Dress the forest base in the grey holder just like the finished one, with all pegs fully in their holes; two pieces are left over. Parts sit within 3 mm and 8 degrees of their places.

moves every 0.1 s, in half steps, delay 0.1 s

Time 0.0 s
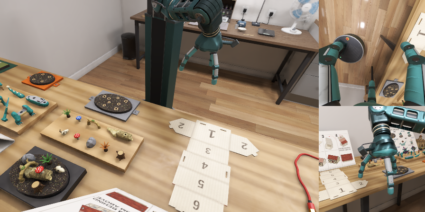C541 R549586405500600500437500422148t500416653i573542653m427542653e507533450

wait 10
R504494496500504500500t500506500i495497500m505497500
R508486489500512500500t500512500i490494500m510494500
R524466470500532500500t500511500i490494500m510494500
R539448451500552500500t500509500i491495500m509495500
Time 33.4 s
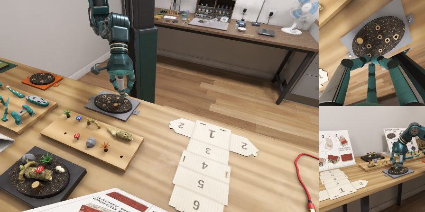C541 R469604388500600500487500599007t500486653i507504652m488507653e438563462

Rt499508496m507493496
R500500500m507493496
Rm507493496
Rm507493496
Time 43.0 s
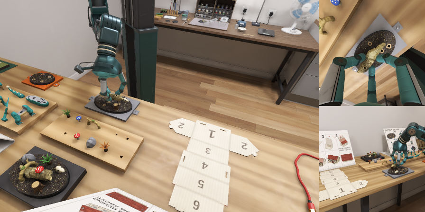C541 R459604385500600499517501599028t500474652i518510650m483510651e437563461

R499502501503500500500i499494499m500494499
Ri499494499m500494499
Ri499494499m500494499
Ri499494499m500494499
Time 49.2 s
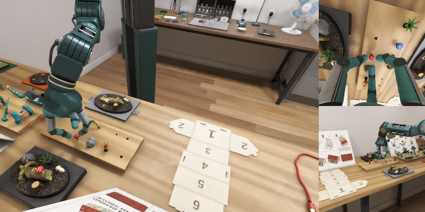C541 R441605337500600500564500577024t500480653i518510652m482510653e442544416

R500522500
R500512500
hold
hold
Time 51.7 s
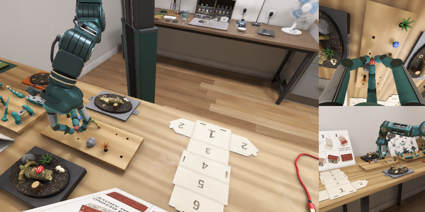C541 R442601339500600499565500576014t500486653i513507652m486508653e442546418

R551480603503502500500
R558492615
R560504619
R558510615501498499500
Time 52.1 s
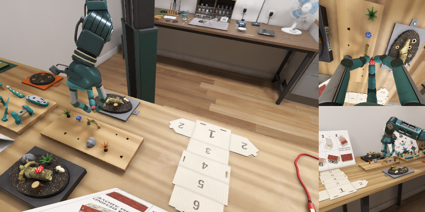C541 R452596359500600500566500575013t500486653i513507652m486508653e445555434

R548518597
R536522574503496500500
R523522545
R513516521
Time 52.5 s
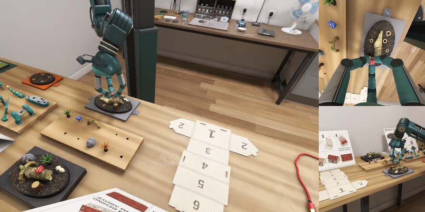C541 R462599380500600500564500577013t500486653i513507652m486508653e444560449

R504508507
hold
R500500500
hold
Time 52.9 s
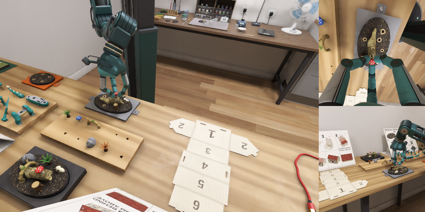C541 R464601383500600501564499577013t500486653i513507652m486508653e444561452

hold
R499504499497498500500
R500508497t500505497i495498498m507495496
R500508500497500500500
R500506500
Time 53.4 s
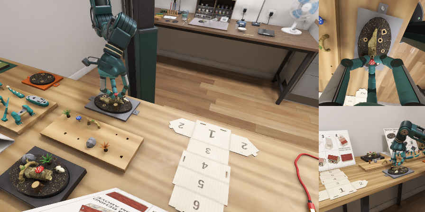C541 R464602382500600500563500577013t500486653i513507652m486508653e443561452

R500508500
R500508500i495498498m506496497
R500506500
hold
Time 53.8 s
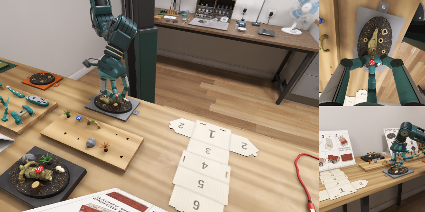C541 R464604382500600499564501577013t500486652i513507652m486508652e443561453

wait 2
R500502500
R500506500
R500506500
R500504500t500504499i496498499m505497498
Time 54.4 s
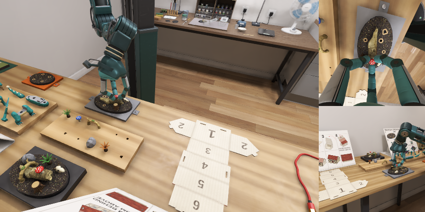C541 R464605382500600499564501577013t500486652i513507652m486508652e443561453

Rt500501499i499499499m502499499
Rt500499500i501500500m499500500
Rt500499500i501501500m499501500
Rt500498500i502501500m498501500
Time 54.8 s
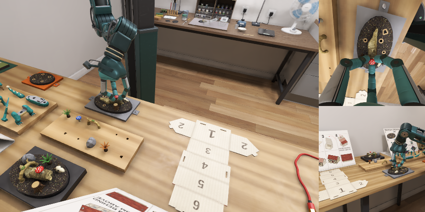C541 R464605382500600499564501577015t500485653i514508652m486508653e443561453

Rt500497500i502501500m498501500
Rt500497500i503502500m498501500
Rt500497500i502501500
hold
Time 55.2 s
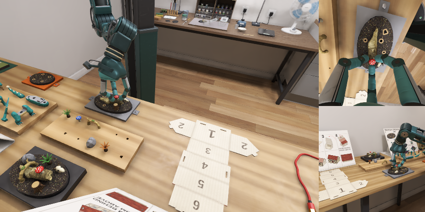C541 R464605382500600499564501577021t500481653i516509652m483510653e443561453

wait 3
R500494500
R500488500
R497480500
R491476497500502500500t500498500i502501500m498501500
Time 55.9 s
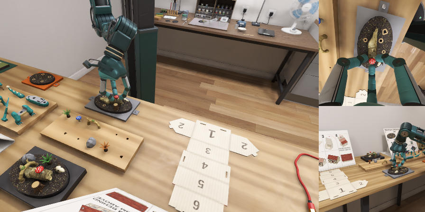C541 R464604382500600499564501577023t500480653i517510652m483510653e443561453

R476480488500506500500t500493500i506504500m494504500
R454488475500512500500
R423494459500520500500
R399498446501526501500
